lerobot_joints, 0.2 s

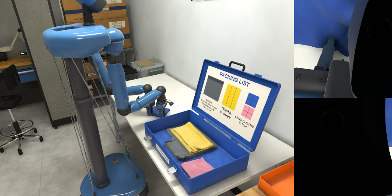R joints 0 -4 108 2 -101 -122, 415 -209 13, 5 3 -100, 85 53 6, 31. L joints -51 12 88 -4 -100 -7, 363 -111 14, 6 4 -100, -84 -53 -7, 34. Torso joints 697. Base. Camera -425 -1337 850, 48 76 -43, 83 -56 -7
{"right_j1.pos": 0.1, "right_j2.pos": -4.3, "right_j3.pos": 108.0, "right_j4.pos": 1.9, "right_j5.pos": -101.0, "right_j6.pos": -121.6, "right_grip.pos": 33, "left_j1.pos": -50.9, "left_j2.pos": 12.1, "left_j3.pos": 88.5, "left_j4.pos": -4.0, "left_j5.pos": -100.0, "left_j6.pos": -7.5, "left_grip.pos": 37, "t1.pos": 697.0, "forward.pos": 0.0, "left.pos": 0.0, "turn_left.pos": 0.0}

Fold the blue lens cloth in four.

{"right_j1.pos": -0.1, "right_j2.pos": -4.2, "right_j3.pos": 107.1, "right_j4.pos": 2.4, "right_j5.pos": -99.3, "right_j6.pos": -121.3, "right_grip.pos": 28, "left_j1.pos": -50.8, "left_j2.pos": 12.2, "left_j3.pos": 87.7, "left_j4.pos": -4.6, "left_j5.pos": -99.4, "left_j6.pos": -7.7, "left_grip.pos": 32, "t1.pos": 696.2, "forward.pos": -0.1, "left.pos": -0.1, "turn_left.pos": 0.0}
